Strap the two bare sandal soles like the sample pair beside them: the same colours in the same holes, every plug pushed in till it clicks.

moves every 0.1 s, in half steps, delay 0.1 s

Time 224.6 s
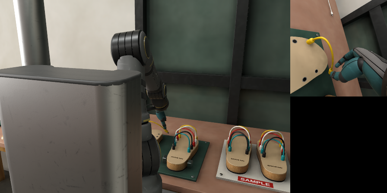C515 R518595491529596500498500600006t513526604i513552605m505537562e489507402

R494510499t500504500i500497500
Rt500504500i501497500
R500500500i501497500
Rt500504500i501497500
Rt500504500i500497500
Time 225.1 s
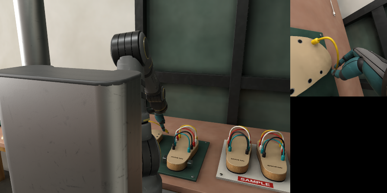C515 R517597491529596501497500600000t513531604i514548605m505537562e488507402

Ri500497500
Rt500505500i500496500
R502498499501502502500i501495500
R502488499502504509500t500507499i501494499
R503476498503510520500t500508499i501493498
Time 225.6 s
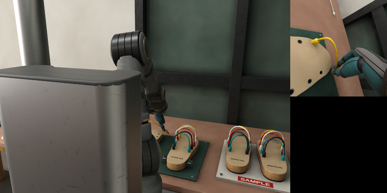C515 R517597491529596501498500600000t513532605i514546606m505537562e489507402

R504462495505516534500t500509498
R500456490507520547500t501517494i502484494m500500498
R497462485509522553500t502527488i505473487m500500497
R493476480510524554500t503529487i506471485
R492490479510524554500m500500497
